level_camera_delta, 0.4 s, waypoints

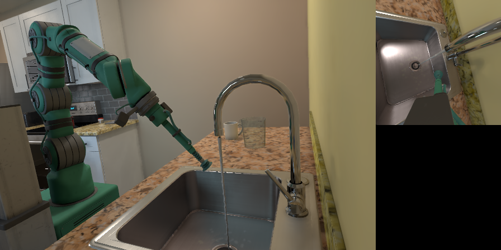R 27 218 585, 61 79 -3, 72 -56 -41, 40. Camera 1269, -2 18 98, 99 11 0

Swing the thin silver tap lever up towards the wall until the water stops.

R581533466498501483500
